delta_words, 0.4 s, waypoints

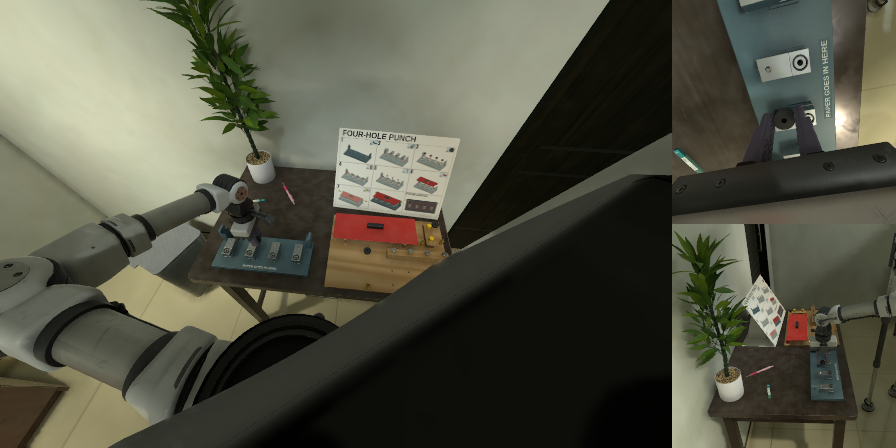R -260 616 404, 1 100 0, -8 0 -100, 25. Camera 702, 0 80 60, 100 0 0

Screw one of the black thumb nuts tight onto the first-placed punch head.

R left 93 down 8 away 18 ccw 11 close 8
